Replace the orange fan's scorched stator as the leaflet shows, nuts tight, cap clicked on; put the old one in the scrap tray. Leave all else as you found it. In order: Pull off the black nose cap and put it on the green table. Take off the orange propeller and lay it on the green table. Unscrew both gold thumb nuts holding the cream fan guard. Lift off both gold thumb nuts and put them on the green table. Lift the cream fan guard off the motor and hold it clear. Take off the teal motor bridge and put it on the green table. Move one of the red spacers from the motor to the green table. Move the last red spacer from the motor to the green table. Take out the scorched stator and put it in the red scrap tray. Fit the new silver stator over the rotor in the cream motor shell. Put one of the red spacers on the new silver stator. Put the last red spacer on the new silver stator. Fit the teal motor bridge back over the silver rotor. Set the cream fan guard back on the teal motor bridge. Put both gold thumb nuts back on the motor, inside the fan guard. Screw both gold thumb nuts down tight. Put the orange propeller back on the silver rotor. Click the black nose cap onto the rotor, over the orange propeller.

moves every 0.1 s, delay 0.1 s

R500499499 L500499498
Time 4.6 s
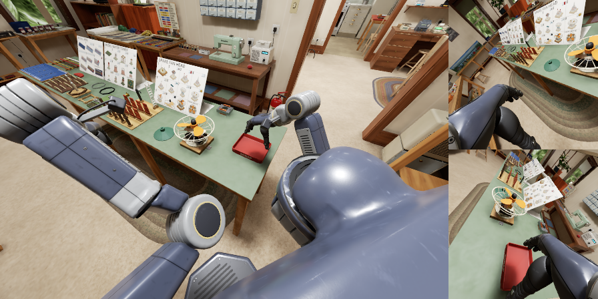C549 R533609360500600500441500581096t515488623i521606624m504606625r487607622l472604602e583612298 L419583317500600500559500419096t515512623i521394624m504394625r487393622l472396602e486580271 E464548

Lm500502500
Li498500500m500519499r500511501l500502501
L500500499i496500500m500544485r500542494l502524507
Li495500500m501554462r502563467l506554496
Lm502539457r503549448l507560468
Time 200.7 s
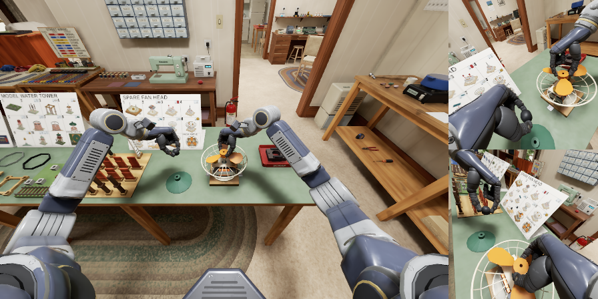C545 R499613359473594479438500578019t516522624i515567626m507545563r490543557l478542551e576602302 L451606353532594488465500406011t515473624i515438625m507455563r490457557l478458551e391599278 E500545

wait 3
Rt499508498m500499501l500500501
R498501501
hold
hold
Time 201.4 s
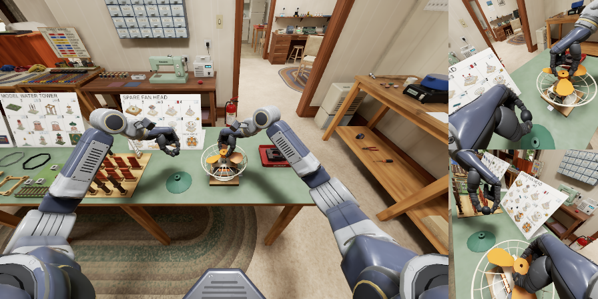C545 R498613359473594479438500578018t515522624i515567626m507544564r490543557l478542552e576602301 L451606353532594488465500406011t515473624i515438625m507455563r490457557l478458551e391599278 E500545

hold
R499506502
R499512502
R499515501
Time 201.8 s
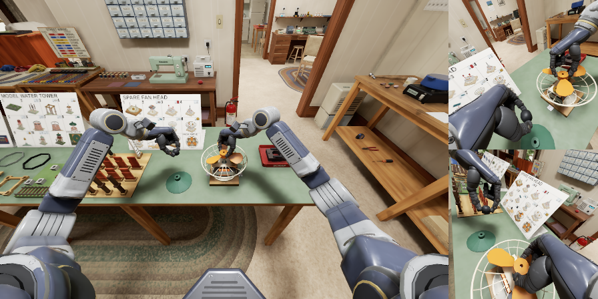C545 R498615359473594479438500578018t515522624i515567626m507544564r490543557l478542552e575602301 L451606353532594488465500406011t515473624i515438625m507455563r490457557l478458551e391599278 E500545

R499514501
R499509501
hold
R499502501
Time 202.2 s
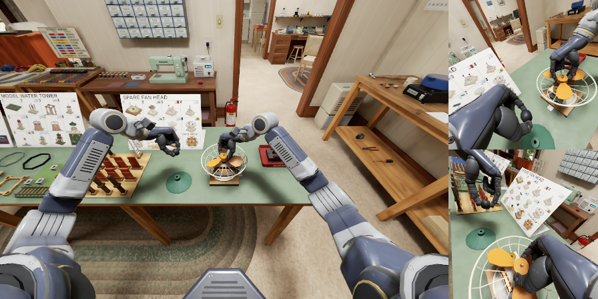C545 R498619359473594479438500578018t515522624i515567626m507544564r490543557l478542552e575605300 L451606353532594488465500406011t515473624i515438625m507455563r490457557l478458551e391599278 E500545

hold
Rt501509499
hold
Rt501504499i501496499
R499503501t500500499i500499500
Rt500498500i500501500e506499498
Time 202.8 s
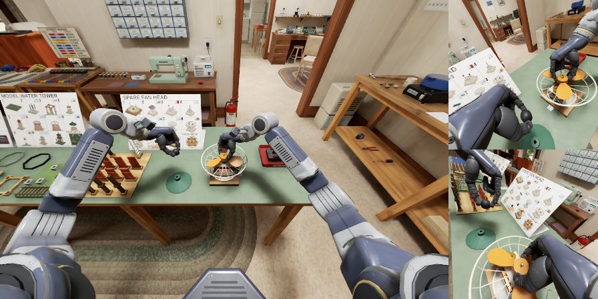C545 R498619359473594479438500578019t515522624i515567626m507544564r490543557l478542552e575605300 L451606353532594488465500406011t515473624i515438625m507455563r490457557l478458551e391599278 E500545

R499502501t500497500i500503500
R499501502t500496500i500504500
R499500502t500493500i500512499m500499503r500500502l500500501
R499492501t500494500m500499506r500500503l501498503
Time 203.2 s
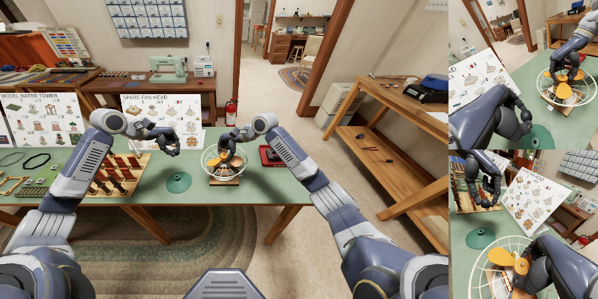C545 R498619359473594479438500578023t515519624i515570626m507544564r490543557l478542552e576604300 L451606353532594488465500406011t515473624i515438625m507455563r490457557l478458551e391599278 E500545

R499480501i500507500m499499507r500498505l501497504
R509477499t500500501i500501500m499500506r500499503l501498505 L510501502
R526483496t500501500m500500504r500497504l500500503 L530501505
R540489495t500501500r500498504l500501503 L545501506
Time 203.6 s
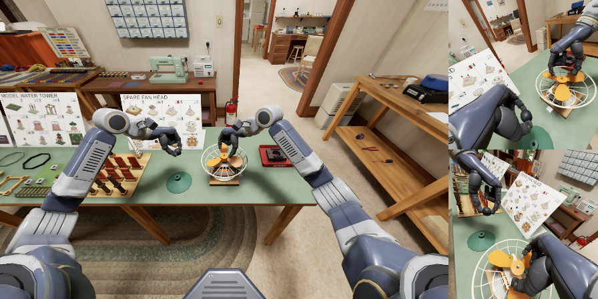C545 R502611359473594479438500578033t515513624i515580625m506543572r490542562l479539557e577601301 L455606354532594488465500406011t515473624i515438625m507455563r490457557l478458551e392599279 E500545

R546492493m500500502l500500502 L548501506e516494525
R546493492r500500502 L547501506e518492526
R544494491 L546501506e521492526
R540493488500504499500 L546501506501501499500e524492526
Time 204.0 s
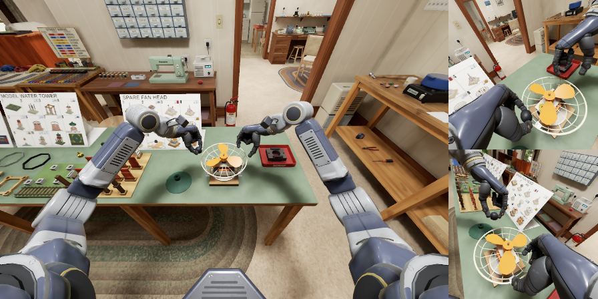C545 R522607355473594479438499578032t515514624i515579625m506543574r490540566l478539559e586603295 L476606356531594487465499406011t515473624i515438625m507455563r490457557l478458551e398597289 E500545

R535493483500511498500 L547501506e527491526
R531494480500516497500 L541503505
R528495479500517497500 L528506504500500500500
R527495478500517498500e516508473 L515510503t501493498i501506498
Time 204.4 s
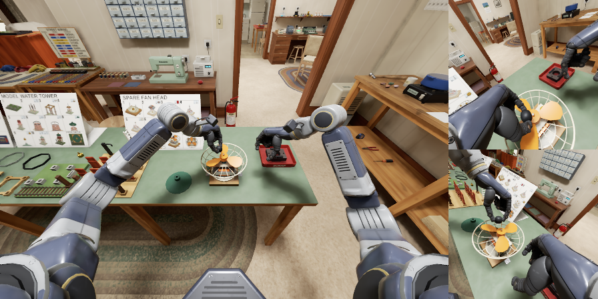C545 R536604348472595484450500587032t515514624i515579625m506543574r490540566l478539559e595606285 L494606358532594488464500407011t515473624i515438625m507455563r490457557l478458551e409594299 E500545

R527494478500517498500e516506473 L505513502
R527494478500517497500 L500512501t501493499
R527494478500517497500 L498507501
R527494478500517497500
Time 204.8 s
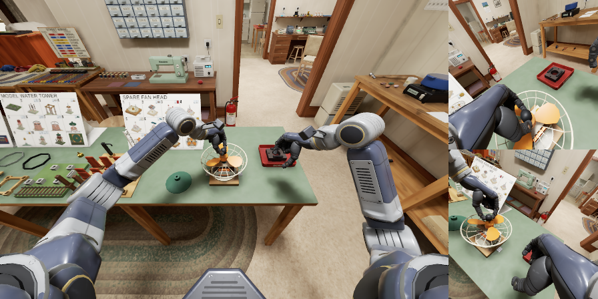C545 R551601337472596494478500598032t515514624i515579625m506543574r490540566l478539559e601608275 L498611358532594487464500407011t516472624i515437625m507455563r490457557l478458551e411596300 E500545

R527494479500517498500e515498472
R521496484500512498500e517493474
R509498493499505499500e509496485
hold
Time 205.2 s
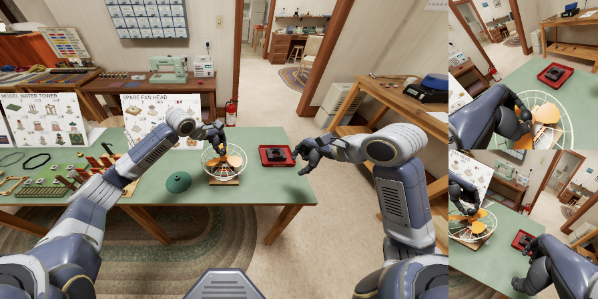C545 R561598329474597500500499600032t515514624i515579625m506543574r490540566l478539559e606608265 L498611359532594488464500407011t516472624i515437625m507455563r490457557l478458551e411596300 E500545

hold
hold
R499501501
hold
L499500501
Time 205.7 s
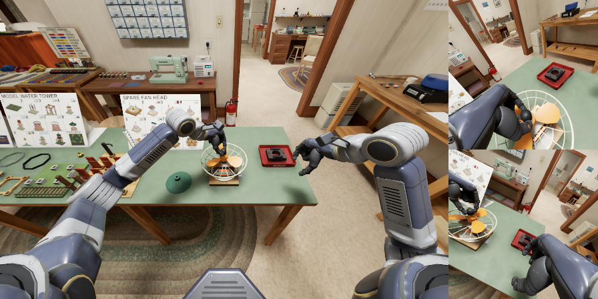C545 R561598329474597500499500600032t515514624i515579625m506543574r490540566l478539559e607608265 L498611358532594488464500407011t516472624i515437625m507455563r490457557l478458551e411596300 E500545

L499500501
hold
hold
L499504502
L500507503
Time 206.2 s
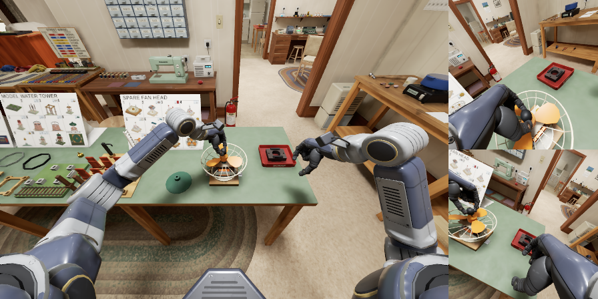C545 R561599329474597500499500600032t515514624i515579625m506543574r490540566l478539559e607608265 L498611358532594488464500407011t516472624i515437625m507455563r490457557l478458551e411596300 E500545

L500508502
L499507501
L498506501
L498505502
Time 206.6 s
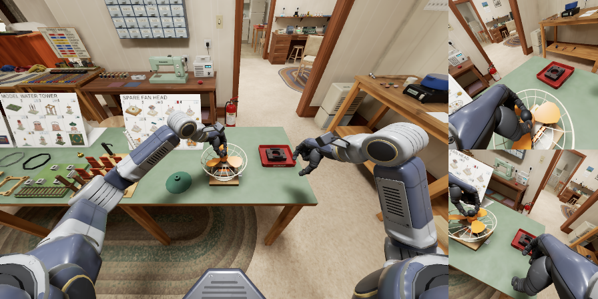C545 R561599329474597500499500600032t515514624i515579625m506543574r490540566l478539559e606608265 L498614359532594488464500407011t516472624i515437625m507455563r490457557l478458551e412597300 E500545

hold
L499503501t500492498i501507498
Lt500490498i501509498
Lt500489497i502511497r499500499
Lt500486496i502513496
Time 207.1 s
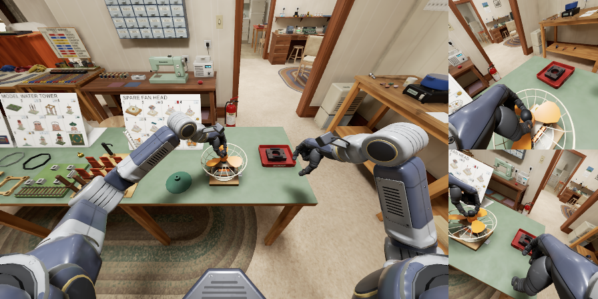C545 R561599329474597500499500600032t515514624i515579625m506543574r490540566l478539559e607608265 L498614359532594488464500407011t516472624i515437625m507455563r490457557l478458551e412598299 E500545

L499500501t500485495i502515495l500500499
L499496501i502516495m500500499
L499493501t501488497i502514496
L499493501t501493498i502509498
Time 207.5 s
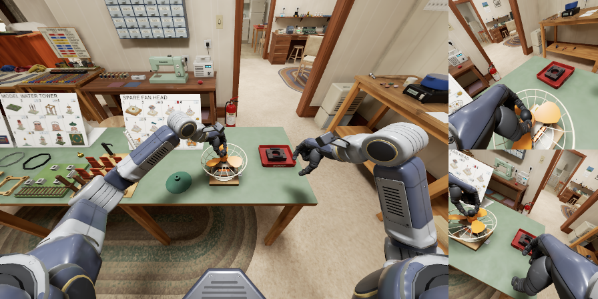C545 R561599329474597500499500600032t515514624i515579625m506543574r490540566l478539559e607608265 L498613359532594488464500407010t515471624i515437625m507455563r489457556l478458551e412597300 E500545

Lt500495499i501507498
L499500501m500500501l500500501
hold
Lt501493498
